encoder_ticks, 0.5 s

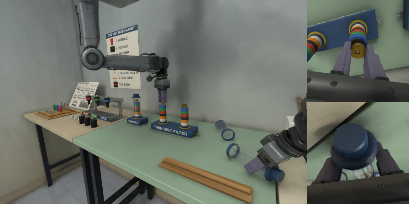R joints 21 58 -118 71 28 14 46, 169 -379 823, 30 49 -82, -86 52 0, 60. L joints -6 5 -36 99 37 -91 -27, 337 94 972, 0 0 -100, 43 90 0, 27. Torso joints 701. Base. Camera -367 -381 1130, 78 60 -19, 60 -80 -4
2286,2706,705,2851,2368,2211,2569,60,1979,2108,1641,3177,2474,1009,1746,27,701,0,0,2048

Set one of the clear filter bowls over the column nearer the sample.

2286,2706,705,2851,2367,2212,2569,50,1950,2102,1724,3197,2125,1011,1301,0,701,0,0,2048
